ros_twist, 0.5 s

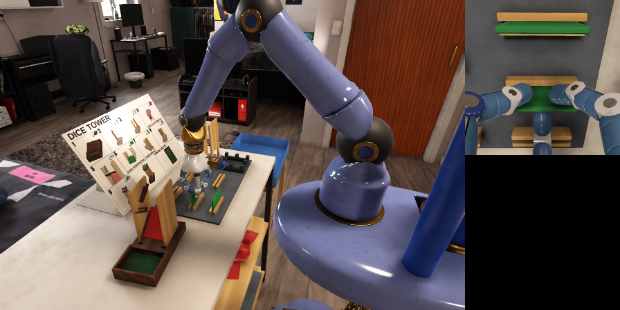R 500 -44 58, 1 1 -100, 47 88 1, 19, tips 0 -19 146, 14 8 145, -14 8 145. Base. Camera 146 595 594, 30 -82 -49, -94 -34 0

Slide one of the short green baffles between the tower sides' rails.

twist: {linear: {x: 0.000, y: 0.000, z: -0.001}, angular: {x: 0.00, y: 0.00, z: 0.00}}
gripper: {position: 0.007}
thumb: {thumb_x: 0.000, thumb_y: 0.016, thumb_z: 0.000}
index: {index_x: -0.013, index_y: -0.007, index_z: 0.000}
middle: {middle_x: 0.015, middle_y: -0.008, middle_z: 0.001}
cmd_vel: {linear: {x: 0.000, y: 0.000}, angular: {z: 0.000}}
